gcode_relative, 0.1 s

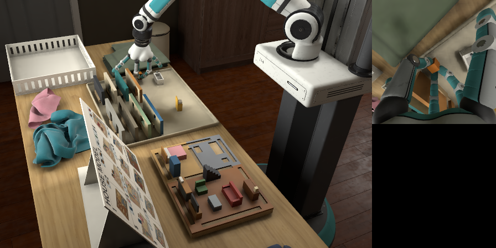R 497 -464 36, 6 -11 -99, 3 99 -10, 18, tips 0 -18 146, 106 -35 135, 9 14 146, -9 13 146, -104 -34 137. Base. Camera 920 954 867, -34 -73 -60, -92 40 3

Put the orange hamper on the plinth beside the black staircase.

G91 G1 X-0.9 Y7.1 Z13.0 A0.0 B0.0 C0.0 S2.6
M100 (index) -1.7 0.5 0.9
M100 (ring) -0.3 -0.9 -0.2
